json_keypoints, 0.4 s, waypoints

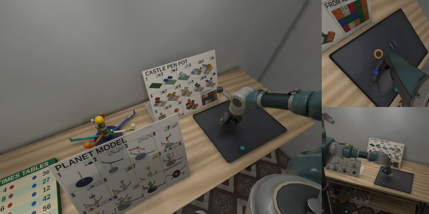R 390 -487 43, -12 49 -86, 27 -82 -50, 7, tips 17 30 106, 18 60 108, 6 43 68, -10 41 61, -21 40 55. Base. Head -24 50. Camera 123 -38 707, 59 -26 -77, -41 -91 0
{"arm": {"points": [405.0, -546.0, 146.5, 386.8, -476.4, 49.5, 394.1, -498.4, 36.1], "thumb": [17.0, 30.0, 106.1], "index": [18.1, 60.2, 107.7], "middle": [6.3, 43.4, 68.5], "ring": [-10.0, 41.0, 61.1], "little": [-21.2, 40.4, 55.0]}, "base": [0.0, 0.0, 0.000], "head": [-0.419, 0.872]}

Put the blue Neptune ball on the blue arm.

{"arm": {"points": [458.8, -444.1, 188.4, 438.5, -358.1, 106.4, 444.2, -376.0, 89.9], "thumb": [17.4, 30.8, 105.6], "index": [18.3, 57.7, 106.7], "middle": [6.3, 43.4, 68.9], "ring": [-10.2, 40.5, 61.4], "little": [-20.7, 40.3, 55.5]}}
